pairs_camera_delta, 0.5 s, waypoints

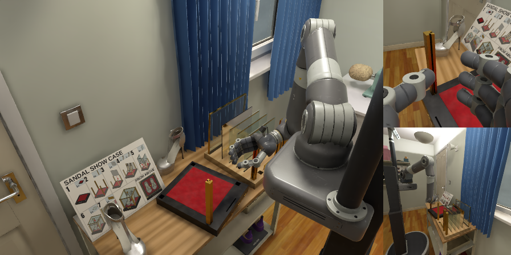R 194 136 1204, -86 50 -13, -41 -50 77, 32, tips 0 -29 176, 30 26 178, 0 26 178, -30 26 178. Base. Camera 1814, -4 -82 -57

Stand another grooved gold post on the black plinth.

position x=+80 y=-30 z=+38 rotation rx=+0.2 ry=+27.7 rz=+18.4 grip=+1 thumb thumb_x=+0 thumb_y=+0 thumb_z=+0 index index_x=+0 index_y=+0 index_z=+0 middle middle_x=+0 middle_y=+0 middle_z=+0 ring ring_x=+0 ring_y=+0 ring_z=+0 | base forward=+0 left=+0 turn_left=+0.0
